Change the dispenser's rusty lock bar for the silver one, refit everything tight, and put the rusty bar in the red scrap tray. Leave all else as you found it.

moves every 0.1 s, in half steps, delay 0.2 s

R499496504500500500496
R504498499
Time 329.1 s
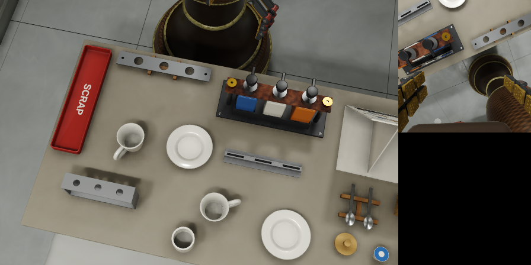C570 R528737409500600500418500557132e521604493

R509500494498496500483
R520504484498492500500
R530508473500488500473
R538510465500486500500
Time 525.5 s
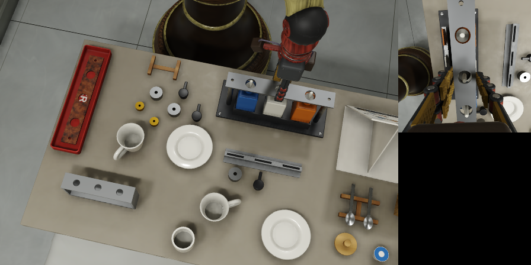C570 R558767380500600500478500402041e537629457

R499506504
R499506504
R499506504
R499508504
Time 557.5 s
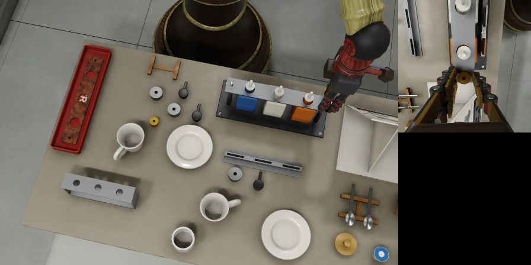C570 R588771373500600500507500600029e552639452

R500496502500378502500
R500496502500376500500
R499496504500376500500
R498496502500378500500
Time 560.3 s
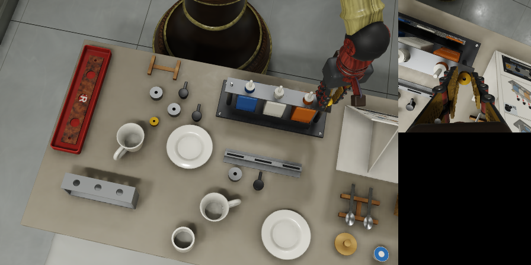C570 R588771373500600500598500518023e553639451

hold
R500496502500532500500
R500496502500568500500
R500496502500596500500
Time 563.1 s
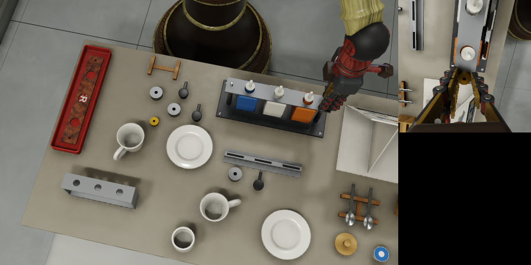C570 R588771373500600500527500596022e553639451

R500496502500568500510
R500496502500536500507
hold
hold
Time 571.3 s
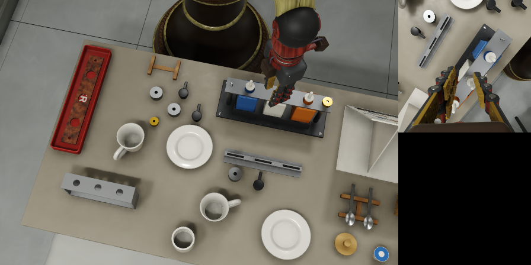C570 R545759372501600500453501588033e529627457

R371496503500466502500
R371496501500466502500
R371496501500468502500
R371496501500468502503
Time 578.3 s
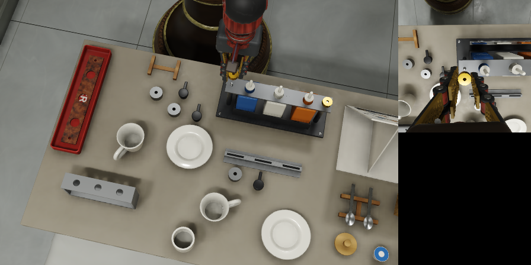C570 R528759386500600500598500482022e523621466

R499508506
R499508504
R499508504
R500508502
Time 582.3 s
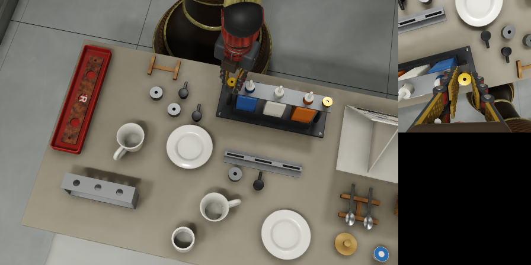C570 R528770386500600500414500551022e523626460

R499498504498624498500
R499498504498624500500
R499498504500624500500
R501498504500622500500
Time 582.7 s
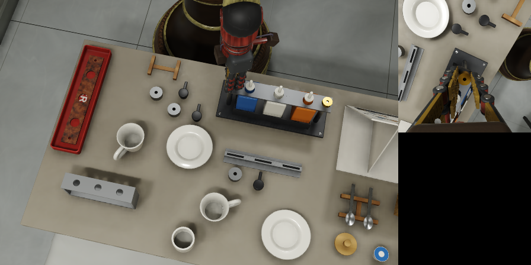C570 R528770386500600500485500599022e523626460

R501498504500622500500
R501498504500618500500
R501498504500598500500
R499498504500568500510
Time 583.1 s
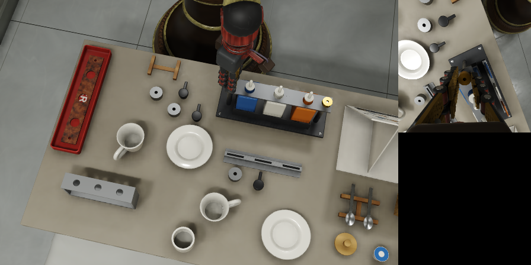C570 R528770386500600500567500575022e523626460

R500498502500536500507
hold
hold
hold
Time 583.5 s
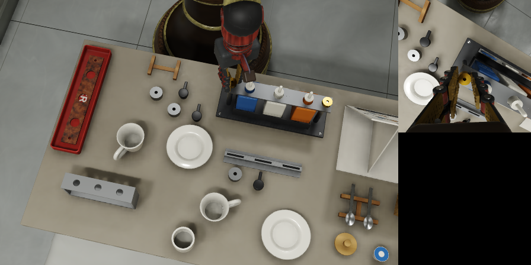C570 R528770386500600500595500531022e523626460

hold
R499494504498494500500
R502494502498468500500
R502496502500438500500
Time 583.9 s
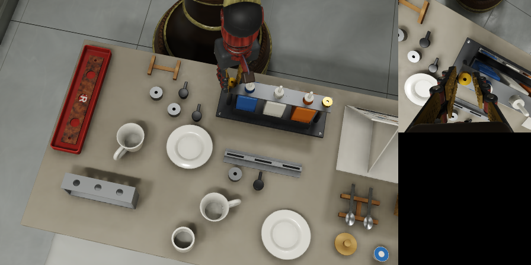C570 R528771386500600500595500531029e523626460

R502496502500406500500
R500496502500388500500
R498496502500378500500
R497496504500376500500
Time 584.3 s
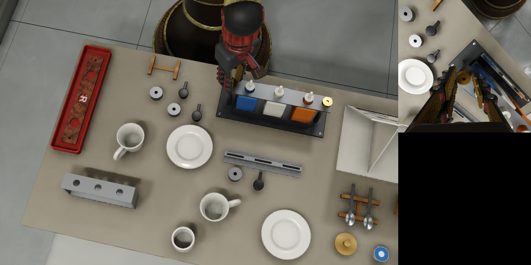C570 R528770386500600500568500573029e523626461

R499496504500376500500
R499496504500378500500
R500496502500378500500
R498496502500376500500
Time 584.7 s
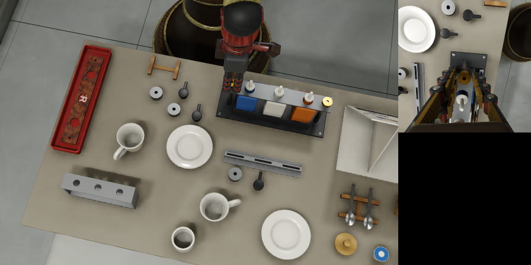C570 R528770386500600500498500600029e523626461

R500496502500376500500
R500498502498378500500
R500498502498378500500
R497496504500376502500
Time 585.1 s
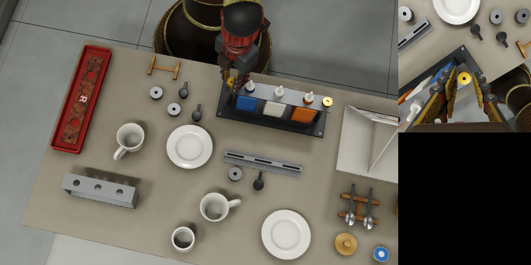C570 R528770386500600500421500561029e523626460

R500494502500376502500
R500496502500376500500
R500496502500378500500
R500498502500378500500
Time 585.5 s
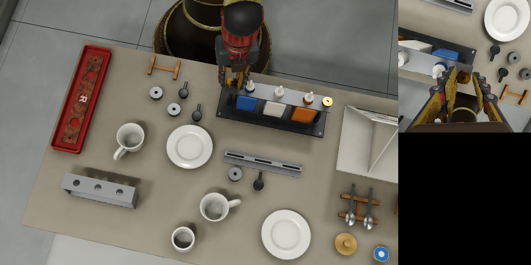C570 R528770386500600500402500478029e523626461

R502496502500376500500
R502496502500376500500
R500496502498376500500
R500496502498378500500
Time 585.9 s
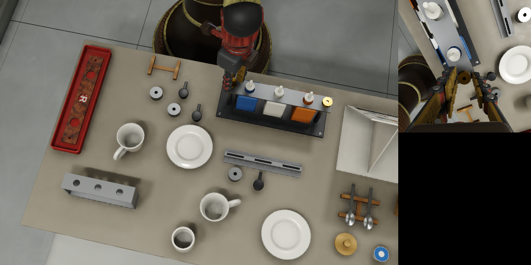C570 R528770386500600500455500411029e523626460

R499496504500378502500
R501496504500376502500
R501496504500376500500
R499496504500382500500
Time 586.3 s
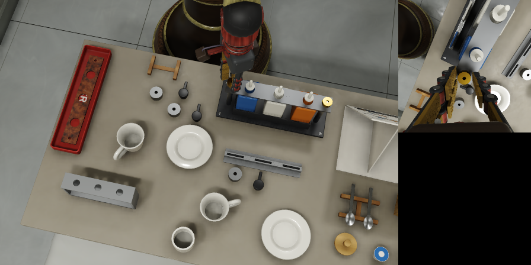C570 R528770386500600500540500409029e523626460

R500496502500404500500
R500496502500432500488
R500496502500464500500
hold
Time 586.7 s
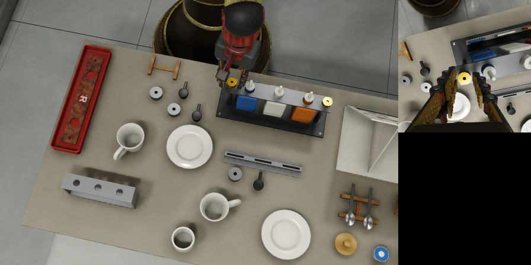C570 R528770386500600500596500472029e523626460

hold
hold
hold
hold
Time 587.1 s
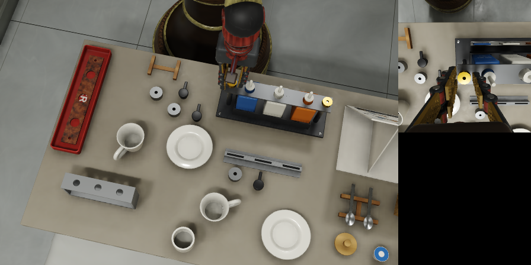C570 R528770386500600500598500482025e523626460

hold
hold
hold
hold
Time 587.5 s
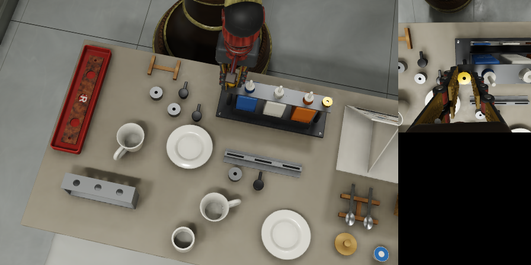C570 R528770386500600500598500482022e523626460

hold
R499496504498532500500
R499496504498566500500
R499496504500596500500
R499496504500612498500
R499496504500622498500
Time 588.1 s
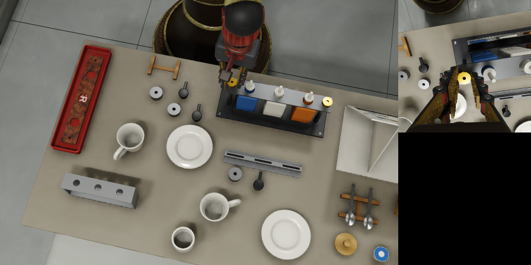C570 R528770386500600499592500461022e523626461

R499496504500624498500
R499496504500624500500
R499496504500622500500
R499496504500622500500
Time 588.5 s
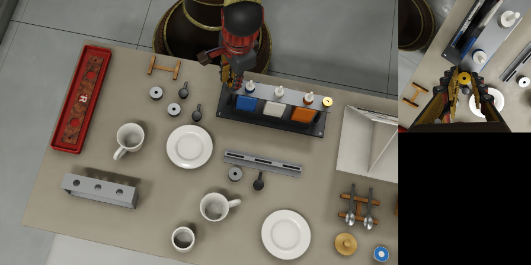C570 R528770386500600500532500405022e523626461

R499496504500624498500
R499496504500624498500
R499496504500624498500
R499496504500622500500
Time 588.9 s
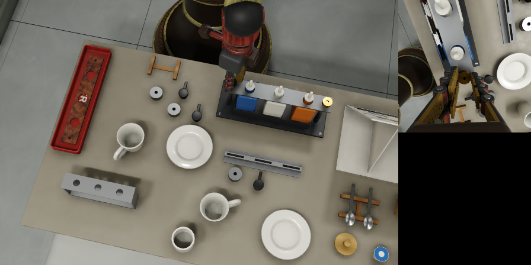C570 R528770386500600500438500421022e523626461

R501496504500624500500
R501496504500624500500
R501496504500624498500
R501496504498622498500
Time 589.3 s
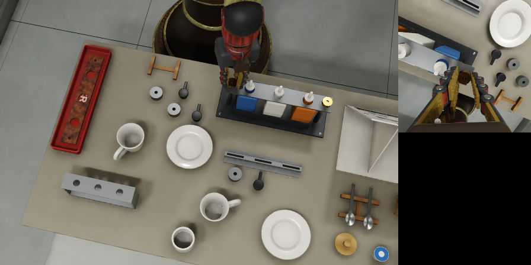C570 R528770386500600500401500487022e523626461

R501496504500622500500
R502496502500624500500
R500496502500624500500
R500496502498624500500
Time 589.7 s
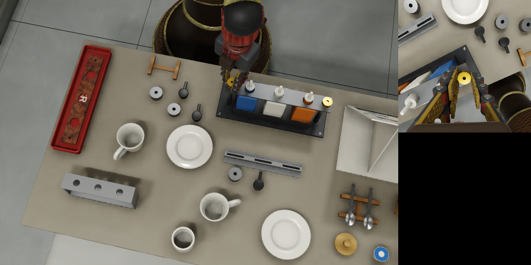C570 R528770386500600500427500568022e523626461

R500496502498624500500
R500496502498624500500
R500496502498622500500
R500496502498622500500
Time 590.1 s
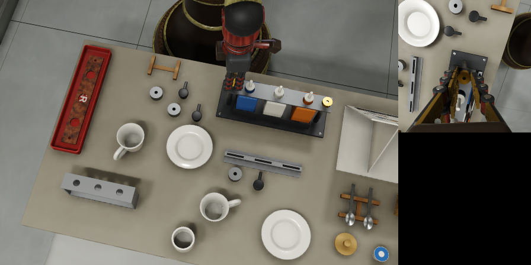C570 R528770386500600500518500598022e523626461

R500496502500618500500
R500496502500598500500
R500496502498568500510
R499496504498536500507
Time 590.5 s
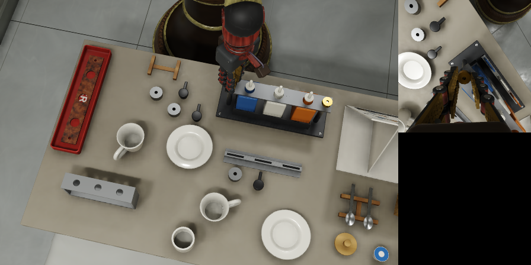C570 R528770386500600500586500551022e523627460

Re499500484
R499496504500502500500
hold
R500496502
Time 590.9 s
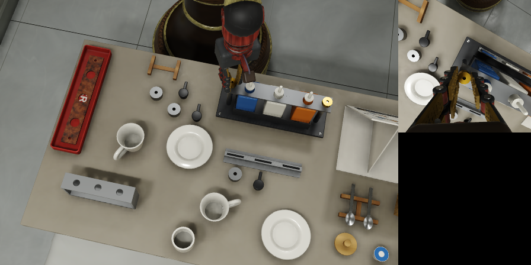C570 R528770386500600500595500530023e523626460

R500496502500494500500
R500496502500468500500
R500498502500436500500
R499498504500406500500
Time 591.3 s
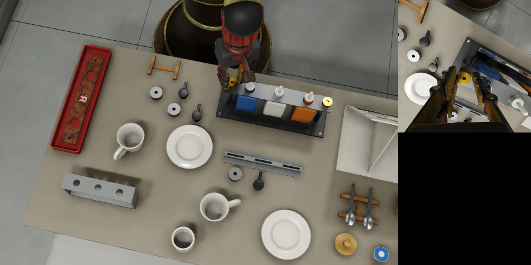C570 R528770386500600500595500532029e523626460

R499496504500388500500
R499496504500378500500
R499496504500376500500
R499496504500376500500
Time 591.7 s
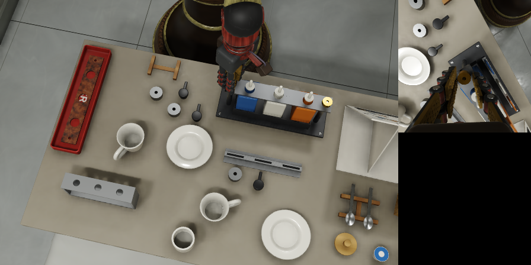C570 R528771386500600500560500580029e523626460

R500496502500378500500
R498496502500378500500
R498496502500376500500
R497496504500376500500
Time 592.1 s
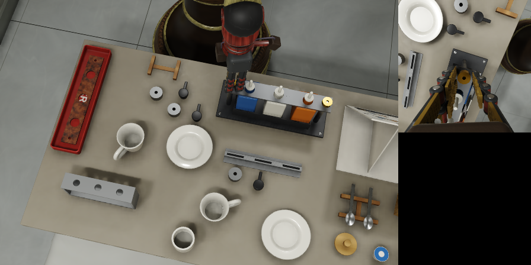C570 R528771386500600500466500594029e523626460

R499496504500378500500
R500496502500378500500
R500496502498376500500
R500498502498376500500
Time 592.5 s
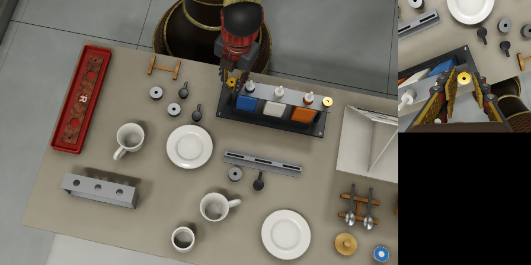C570 R528770386500600500410500543029e523626460

R500498502500378500500
R500496502500378502500
R500496502500376502500
R501496504500376500500
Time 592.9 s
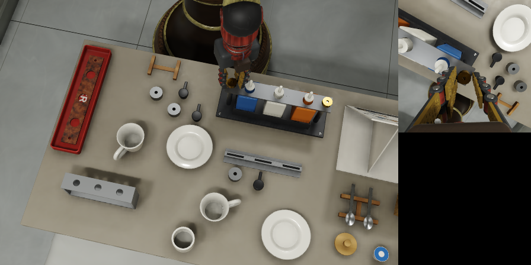C570 R528771386500600500409500458029e523626460

R502496502500376500500
R500496502500378500500
R500496502500378500500
R499496504500376500500
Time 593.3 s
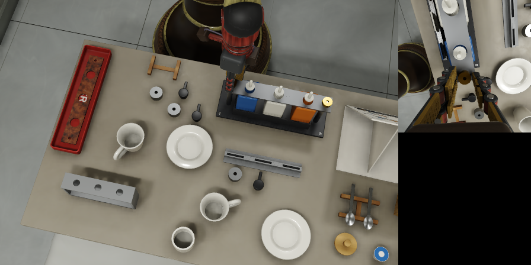C570 R528770386500600500476500403029e523626460

R501496504498376500500
R501496504498376500500
R499496504500382500500
R500496502500404500500
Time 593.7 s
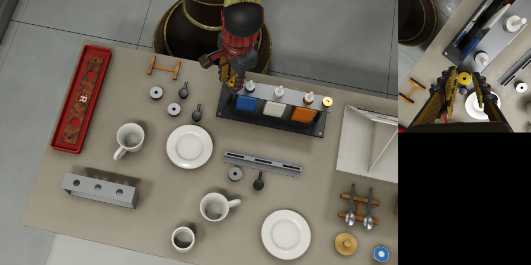C570 R528770386500600500560500420029e523626460

R500498502500432500488
R499498504500464500500
R499496504
hold
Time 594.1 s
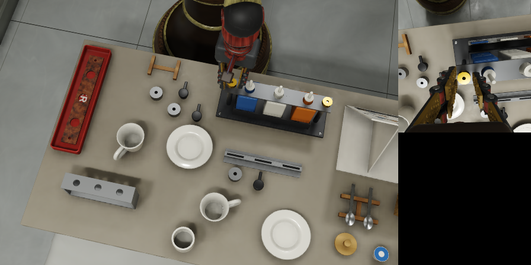C570 R528771386500600500598500480029e523626460

hold
hold
hold
hold
